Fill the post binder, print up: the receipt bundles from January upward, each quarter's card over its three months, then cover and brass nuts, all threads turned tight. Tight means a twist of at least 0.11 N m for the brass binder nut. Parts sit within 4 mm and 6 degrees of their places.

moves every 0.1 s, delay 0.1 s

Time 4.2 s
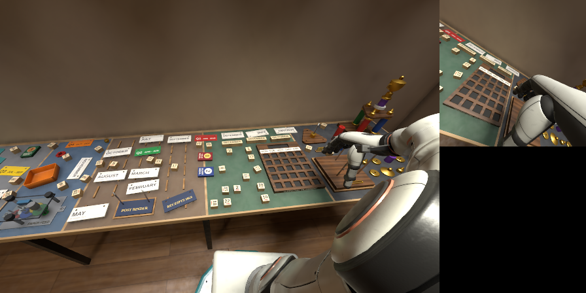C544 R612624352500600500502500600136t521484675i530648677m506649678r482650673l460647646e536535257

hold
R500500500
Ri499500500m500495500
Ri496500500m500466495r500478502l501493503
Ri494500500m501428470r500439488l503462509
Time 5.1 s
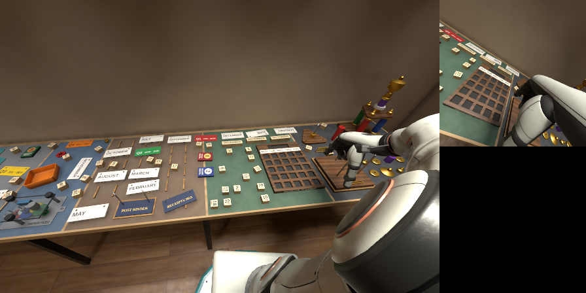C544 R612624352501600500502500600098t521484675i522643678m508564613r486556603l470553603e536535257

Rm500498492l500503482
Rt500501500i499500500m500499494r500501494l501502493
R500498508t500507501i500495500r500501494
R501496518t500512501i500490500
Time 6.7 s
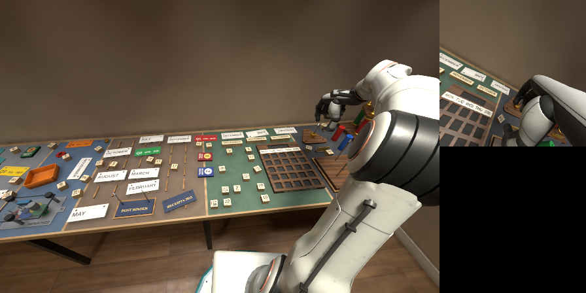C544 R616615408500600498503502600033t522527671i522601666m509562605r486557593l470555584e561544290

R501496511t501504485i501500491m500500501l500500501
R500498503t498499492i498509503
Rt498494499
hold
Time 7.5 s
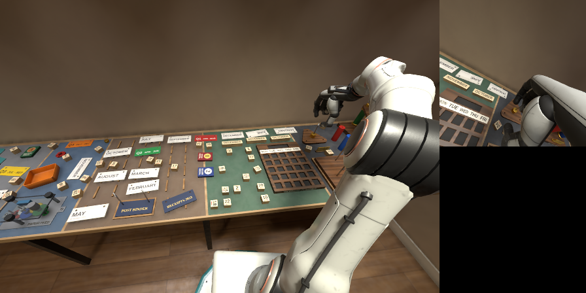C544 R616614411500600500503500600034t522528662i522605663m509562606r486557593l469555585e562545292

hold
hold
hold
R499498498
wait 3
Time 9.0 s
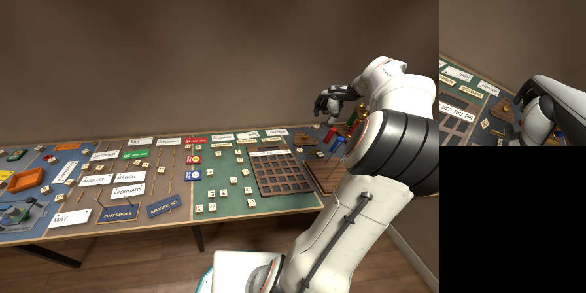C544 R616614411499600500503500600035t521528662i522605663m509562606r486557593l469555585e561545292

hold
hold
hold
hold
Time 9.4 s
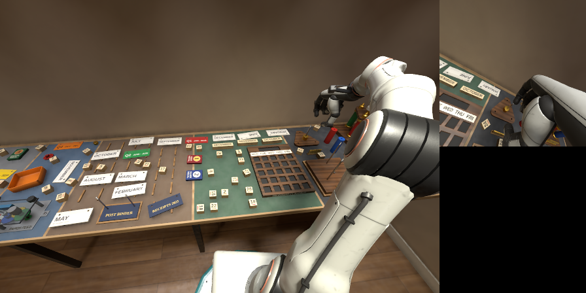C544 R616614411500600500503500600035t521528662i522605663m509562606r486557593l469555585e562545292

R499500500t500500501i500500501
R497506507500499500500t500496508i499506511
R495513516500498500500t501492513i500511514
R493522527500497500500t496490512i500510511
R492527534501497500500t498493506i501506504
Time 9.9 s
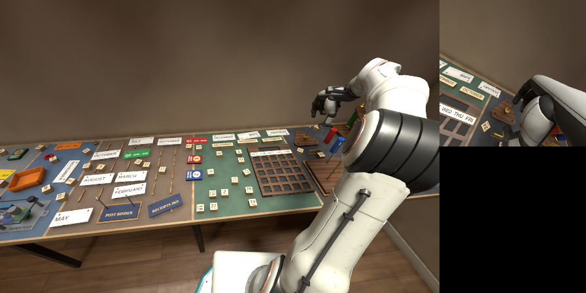C544 R615618416500600499501501600046t522521672i521615676m509562606r486557593l469555585e564548298

R491531538501497500500t501496502i500502501
R490531538501497500500t502498501
R489532540501496499500t503498500
R490531539502496499500t500499500
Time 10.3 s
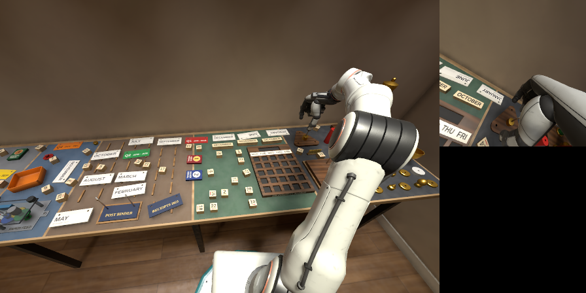C544 R611632433499600499496501600053t521516677i521618678m509562606r486557593l469555585e568558312

R491531537502496500500
R493530532502497500500
R494526522
R497519511502499500500
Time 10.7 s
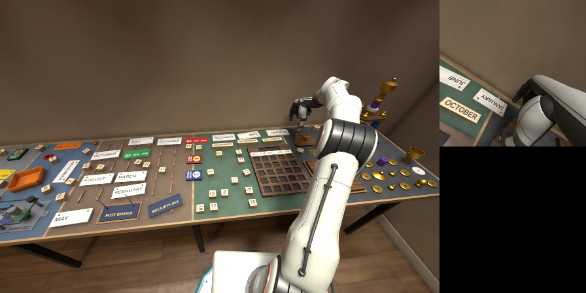C544 R607646448500600499490501600054t521515677i521618678m509562606r486557593l469555585e571571324

R499508503m500500499
hold
hold
hold
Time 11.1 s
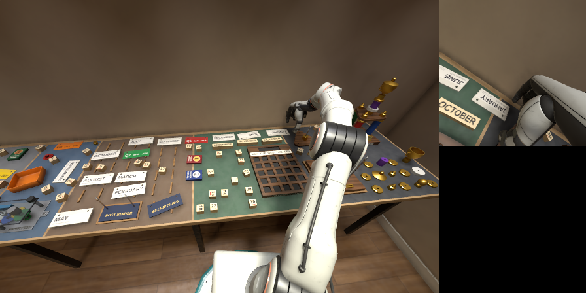C544 R606650450500600500489500599054t521515677i521618678m509562605r486557593l469555585e571572324

hold
hold
hold
R494500499503500500500t500505500i500495500
R489501498506500500500
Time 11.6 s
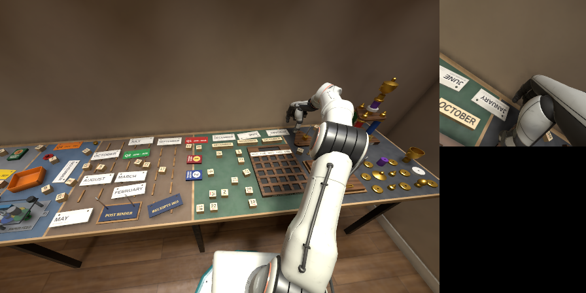C544 R606650450500600502490498599053t521516677i521617678m509562605r486557593l469555585e570571323

R485502496509500501500t500505499i500495499
R483505496510500501500t501508499i501492499m500500499r500501499l501500499
R484510496509500501500t500501500i500499499m500500501r500500501l501500500
R487514496508500501500t500499500m500500501r500500501
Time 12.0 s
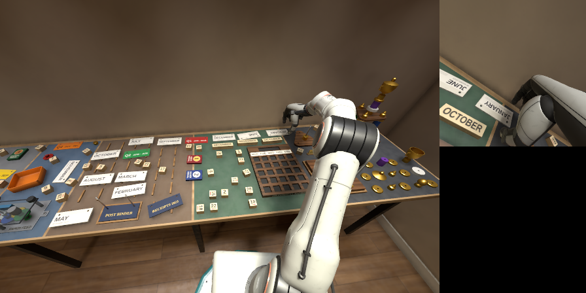C544 R599653450498599516489484598041t522523676i522609677m509562605r486557593l470555584e567563318

R493518497505501500500
R496519498503500500500
R498518499
R500514499
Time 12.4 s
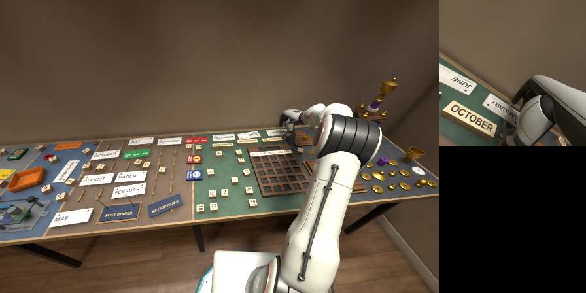C544 R597661449498598521489479597045t522521676i521612677m509562606r486557594l470555585e567563318

R500507499
hold
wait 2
R497499499
R495499499
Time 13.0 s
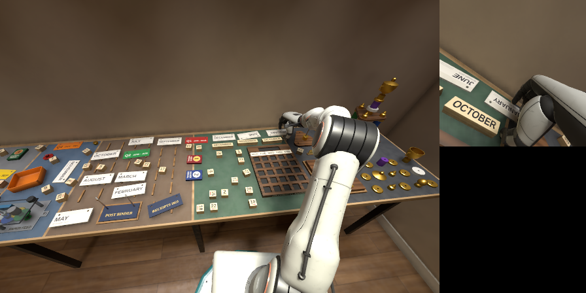C544 R597663449498598521490479597045t522521676i521612677m509562606r486557594l470555585e567564318

R494499498
R494498498
R494498499
R494499499t498500500
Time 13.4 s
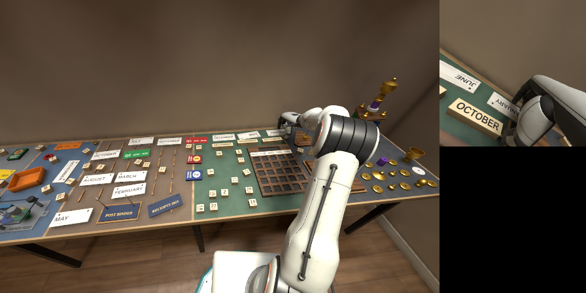C544 R594663449498598521490479597045t521520676i521612677m509562606r486557594l470555585e566563318

R493499498
R493499498
R500499499
Rt505499500
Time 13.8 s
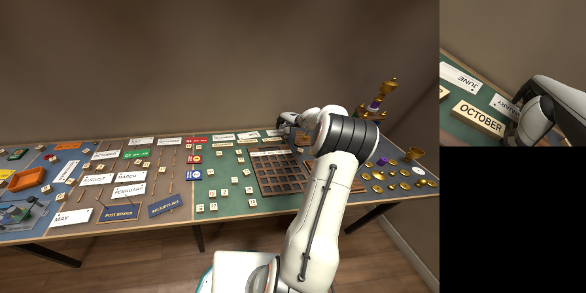C544 R592663449498598521489479597045t516521675i521612677m509562606r486557594l470555585e565562318

R500499500t505499500
Rt504499500
Rt505500500
Rt505501500
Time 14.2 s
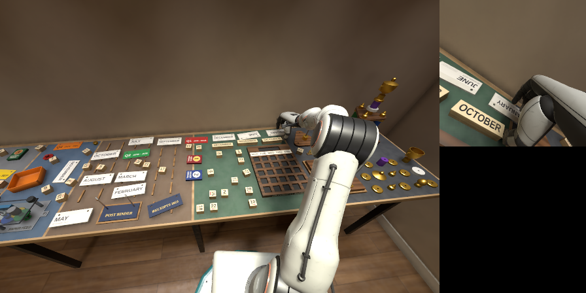C544 R593663449498598521489479597045t519520675i521612677m509562606r486557594l470555585e565562318

Rt505502500
R500498499t506502499
R502496499t506503499
R501492500t505503499
R500487500t502503499
R499481499t501503500
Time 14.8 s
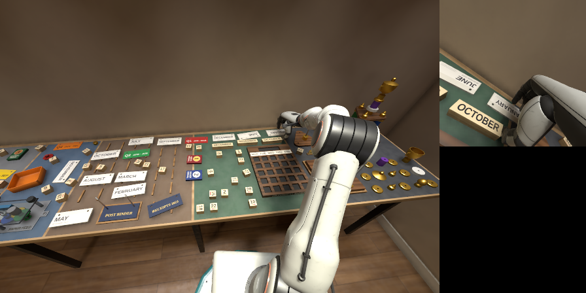C544 R594661449498598521489479597043t522523674i521612677m509562606r486557594l470555585e565562317

R499478499t500502500
R500479499t499497502
R500483499t499495502
R500489499
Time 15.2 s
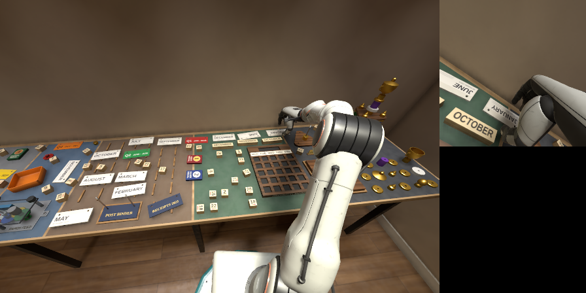C544 R594653449498598521489479597043t522523675i521612677m509562606r486557594l470555585e564559315

hold
hold
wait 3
R501499499
hold
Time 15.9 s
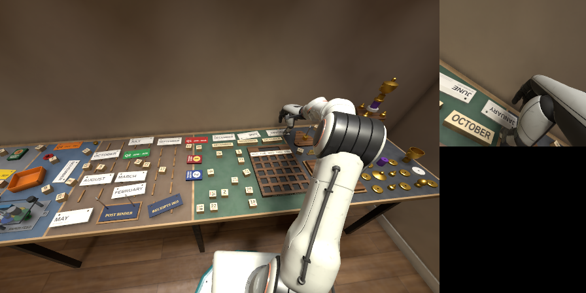C544 R594651449498598521489479597046t522520676i521612677m509562606r486557594l470555585e564559315

hold
hold
R502499492498502500500
R506500484496504500500
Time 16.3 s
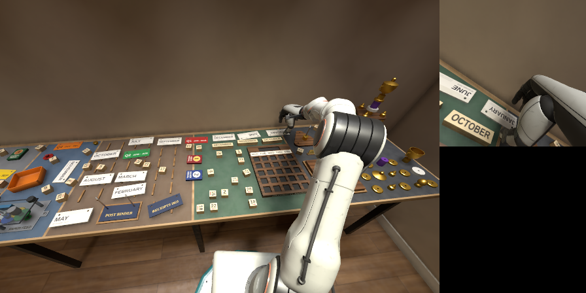C544 R595651448498598520491480598046t522520676i521612677m509562606r486557594l470555585e564559314

R509500476494506500500
R511501471493507500500
R512501470492507500500
R512501471492506500500
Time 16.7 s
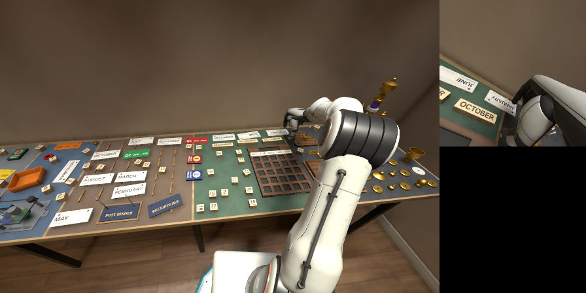C544 R599652436499599510501490599046t522520676i521612677m509562606r486557594l470555585e563554309

R509501478494505500500
R506501484495503500500
R502500491
hold
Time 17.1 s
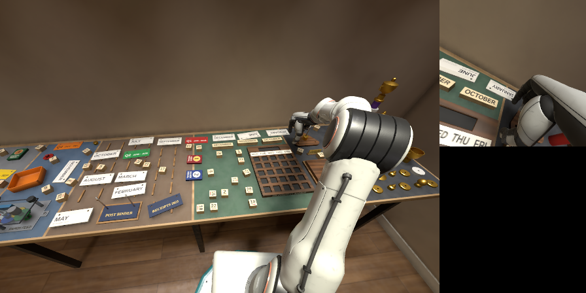C544 R602653429499600504506496600046t522520676i521612677m509562606r486557594l470555585e563552306

R500499499
hold
R500499499500501500500i500501500
Rt521510501i500515500m500500508r500500501
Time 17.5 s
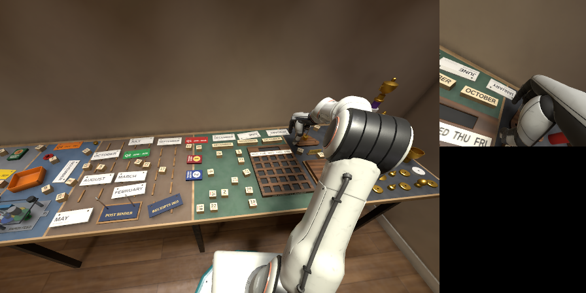C544 R602653428500600503506497600046t522520676i521612677m509562606r486557594l470555585e563552306

Rt559539491i504546492m498515545r500497520l500499506
Rt574570469i508571476m496576571r495534566l495510540
Rt553590446i513566467m497638539r489606568l483558562
Rt498591438i513543470m500636490r489648517l469607534
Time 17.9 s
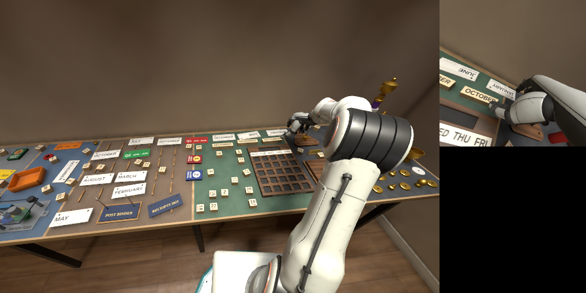C544 R602653429500600503506497600052t602587648i529683656m505637680r481592663l465567629e563552306

Rt480560457i508518484r494612477l478605495
Rt483527480i504507493m501516488r501536482l492548485
Rt493505498i502497504m500488510r501501499l499513490
Rt494489514i503487513m500427531r503458524l501490507
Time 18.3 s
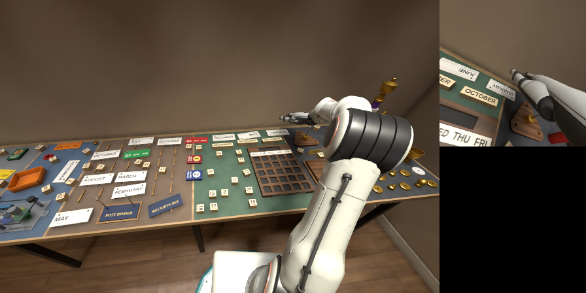C544 R602653428500600503506497600038t584645606i538701640m506707655r476696649l442663632e563552306

Rt485479523i503468526m501364497r507389511l511440517
Rt473471523i502463525m502368437r510363454l524393485
Rt470477513m501423418r507404419l523405443
Rt481487506i500484508r503470429l521456435
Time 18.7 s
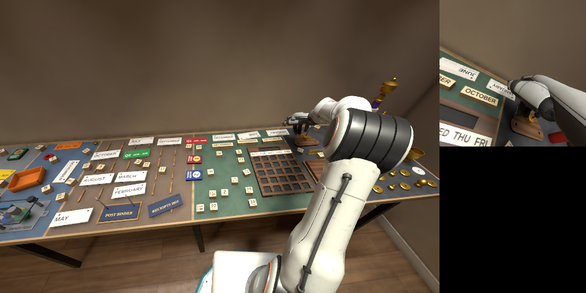C544 R602653428500600503506497600000t555617633i541662669m508557612r486553615l463558617e563552306

Rt493494501l506496464
Rt499497502m500501491l500502490
R499500501t499498500r500500497l501500497
R495506506r500501497l500500497
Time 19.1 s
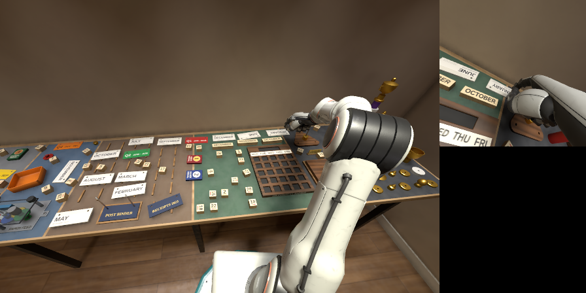C544 R602653429500600503506497600000t547612635i541656673m507557592r486553585l469554581e563552306

R490513512r500501498
R487520514l500500498
R488523514l501500498
R493522509
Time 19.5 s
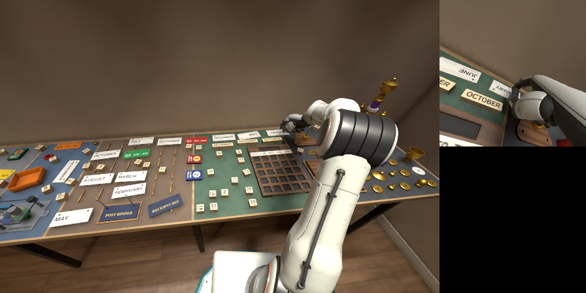C544 R598661435500600503506497600000t547611634i541656673m507557591r486554583l469553578e563556312

R497517503
R498510499
hold
hold
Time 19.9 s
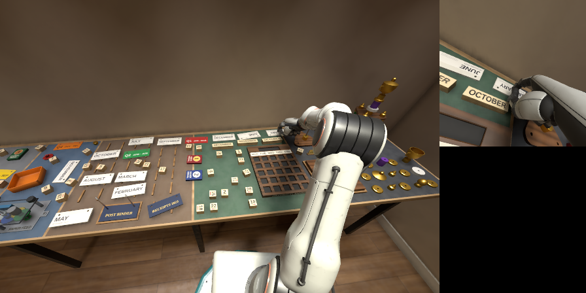C544 R597667436500600503506497600000t547611634i541656673m507557591r486554583l469554577e563558314

R500498500500500499500
hold
hold
hold
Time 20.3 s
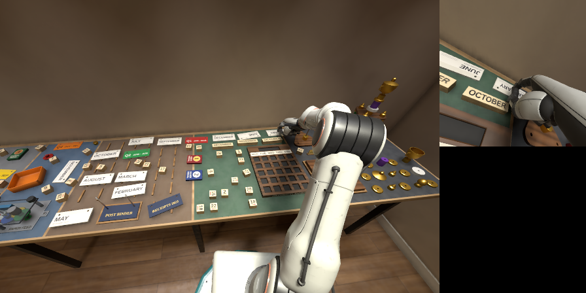C544 R597667436500600503506497600000t547611634i541656673m507557591r486554583l469554577e563558314

R500500499
R500502499
R500503499
R500502499
R500502499
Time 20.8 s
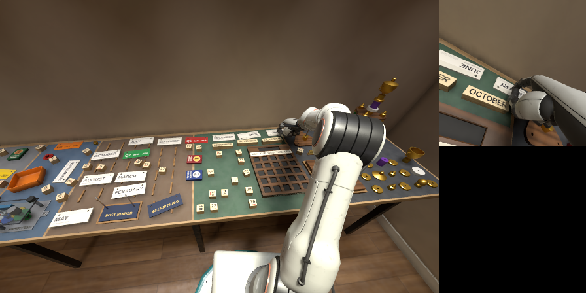C544 R597668436500600503506497600000t547611634i541656673m507557591r486554583l469554577e563558314

R500503499
R500499499
hold
hold
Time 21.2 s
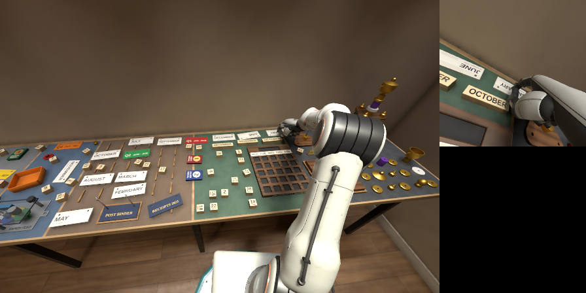C544 R597668436500600504506496600000t547611634i541656672m507557591r486554583l469554577e563558314

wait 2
Ri499500500
hold
R500500499
R500502499
R504502497500498500500
R510501493500495500500
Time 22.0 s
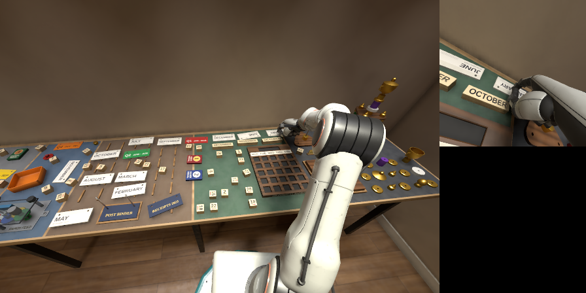C544 R597668436500600504506496600000t547611634i541656672m507557591r486554583l469554577e564559314

R515501491499493500500
R516502491499492501500
R515503491499492501500i500498500
R514503491499493500500
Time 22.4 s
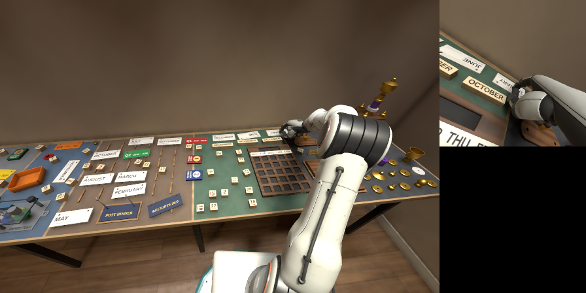C544 R603669433500600504495496600000t547611634i541658671m507557591r486554583l469554577e568560314

R509502493499496500500i499496501
Ri499496502
hold
R500501498i499495502
